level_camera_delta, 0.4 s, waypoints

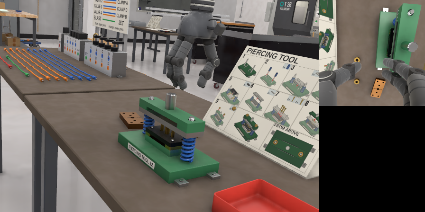R 102 176 924, -2 100 0, -85 -2 -53, 49, tips 0 -37 176, 15 36 178, -15 35 178. Base. Camera 360, 3 27 96, 99 -10 0

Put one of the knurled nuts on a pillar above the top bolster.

R532576562502500498489t500507499i500494499m500494499 B500500500
